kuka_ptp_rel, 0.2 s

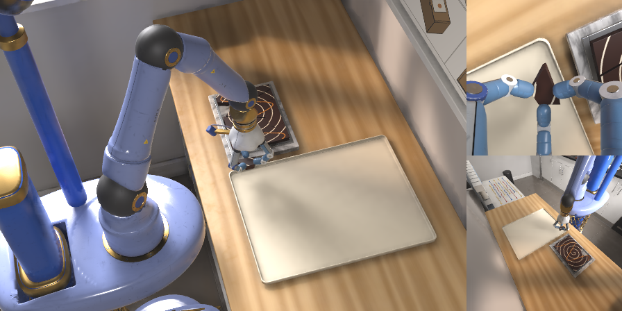R joints -36 27 -11 125 9 29 -14, 390 167 905, 0 -1 -100, 83 55 -1, 26, tips 0 -22 132, 18 10 132, -18 10 132. Torso joints 578. Base. Camera 118 -1040 2428, 12 63 -77, 96 -28 -8

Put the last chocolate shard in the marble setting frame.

PTP_REL {A1 -2.35, A2 3.05, A3 5.50, A4 -6.56, A5 -5.07, A6 2.93, A7 -10.13}
GRIP(11.2)
